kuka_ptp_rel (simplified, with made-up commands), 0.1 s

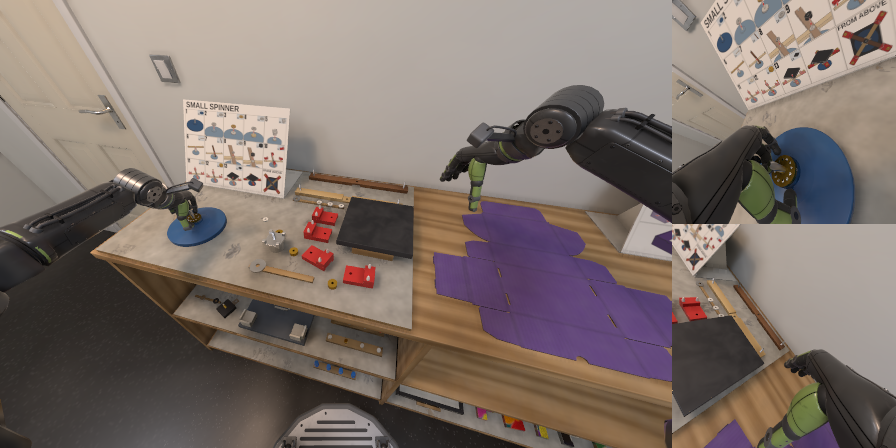R joints 99 61 -82 100 78 -73 32, 539 -287 208, 0 0 -100, 99 15 0, 96, tips 15 -12 123, 21 106 124, 4 106 125, -13 107 122, -28 104 102. L joints 78 58 -83 72 63 -53 38, 618 440 41, 1 -1 -100, -96 -27 -1, 33, tips 15 -13 109, 16 -80 110, 6 -44 75, -10 -40 64, -22 -39 56. Torso joints 380. Base. Head 0 44. Camera 105 1 513, 72 0 -69, 0 -100 0

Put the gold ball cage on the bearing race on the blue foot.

R: PTP_REL {A1 0.01, A2 0.04, A3 0.01, A4 0.05, A5 0.01, A6 0.00, A7 0.01}
L: PTP_REL {A1 0.98, A2 0.34, A3 0.46, A4 0.65, A5 0.33, A6 -1.41, A7 -0.34}
L: GRIP(33.7)
L: SET_middle({middle_x 0.0, middle_y -0.2, middle_z 1.2})
L: SET_little({little_x 0.8, little_y -0.1, little_z 1.1})
